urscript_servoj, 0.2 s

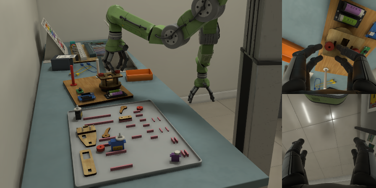R joints 92 -14 25 45 162 66 62, 70 -459 601, 0 0 -100, 99 13 0, 126, tips 18 -74 147, 18 74 147, -18 74 147, -18 -74 147. L joints -28 25 12 73 134 131 23, 542 -57 930, 7 -7 -99, 74 67 1, 35, tips 18 26 146, 18 -25 146, -18 -25 147, -18 25 147. Torso joints 789. Base. Camera 314 1284 1314, 8 -93 -36, -100 -7 -3
servoj([1.6120, -0.2375, 0.4294, 0.7857, 2.8306, 1.1478, 1.0840]) # right
rq_move(0) # right
set_thumb([0.018, -0.074, 0.147]) # right
set_index([0.018, 0.074, 0.147]) # right
set_middle([-0.018, 0.074, 0.147]) # right
set_ring([-0.018, -0.074, 0.147]) # right
servoj([-0.4896, 0.4418, 0.2078, 1.2693, 2.3310, 2.2945, 0.3964]) # left
rq_move(185) # left
set_thumb([0.018, 0.026, 0.146]) # left
set_index([0.018, -0.025, 0.146]) # left
set_middle([-0.018, -0.025, 0.147]) # left
set_ring([-0.018, 0.025, 0.147]) # left
set_torso([0.789])
set_base([0.000, 0.000, 0.0000])

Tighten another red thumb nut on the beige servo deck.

servoj([-0.4975, 0.4619, 0.1742, 1.2847, 2.2738, 2.3004, 0.8906]) # left
set_thumb([0.018, 0.025, 0.146]) # left
set_index([0.018, -0.026, 0.146]) # left
set_middle([-0.018, -0.024, 0.146]) # left
set_ring([-0.018, 0.025, 0.146]) # left
